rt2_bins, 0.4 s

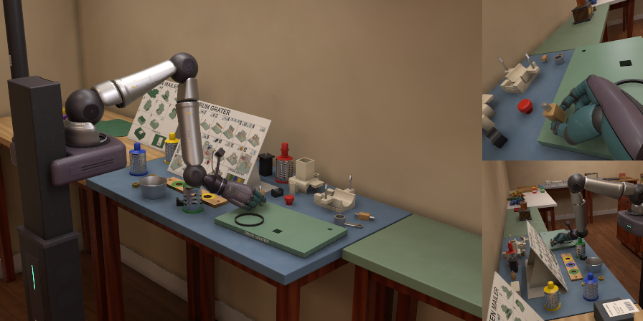R 519 -292 924, 82 -2 -57, 1 -100 6, 8, tips 16 31 124, 15 62 126, 7 45 63, -10 43 56, -22 42 51. Base. Camera -938 -1719 1759, 66 68 -32, 72 -69 0

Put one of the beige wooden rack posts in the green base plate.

0 127 126 130 157 113 128 255 128 127 128 128 129 128 128 128 129 128 128 128 128 127 129 128 128 128
